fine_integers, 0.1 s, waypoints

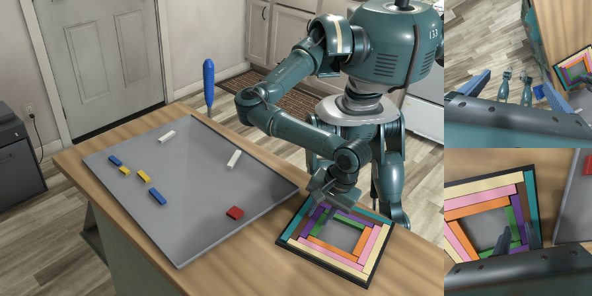R 454 -343 904, -14 -16 -98, -66 -73 21, 30. L 497 79 1182, 0 0 -100, 0 -100 0, 110. Base. Camera 1083 -678 1602, -80 12 -59, 15 99 0
45389,-34267,90395,27466,-10565,-1126,3008,49704,7939,118159,31411,7,2,11000,0,0,0

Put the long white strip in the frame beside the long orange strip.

40033,-37227,92235,27458,-10656,-1114,3008,49660,7907,118188,31415,8,10,11000,-20,-36,-4
